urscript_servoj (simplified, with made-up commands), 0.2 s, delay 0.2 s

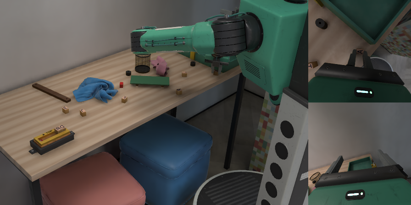R joints 12 -9 8 126 25 -57 162, 635 -206 995, 96 27 -7, 26 -96 -14, 110. L joints 69 23 -98 115 -133 71 56, 465 -35 769, 27 -26 -93, -69 -73 0, 21. Torso joints 584. Base. Camera -898 1063 1648, 74 -41 -53, -47 -88 4
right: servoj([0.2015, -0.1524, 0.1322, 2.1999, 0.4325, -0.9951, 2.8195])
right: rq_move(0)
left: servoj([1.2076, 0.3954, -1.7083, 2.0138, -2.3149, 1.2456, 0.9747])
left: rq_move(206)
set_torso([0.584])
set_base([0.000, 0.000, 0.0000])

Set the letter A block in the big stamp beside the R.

right: servoj([0.1982, -0.1526, 0.1313, 2.1988, 0.4335, -0.9908, 2.8173])
left: servoj([1.2460, 0.4603, -1.6985, 2.0752, -2.2689, 1.2434, 0.9541])
left: rq_move(255)
set_torso([0.586])
set_base([0.000, 0.000, -0.0003])
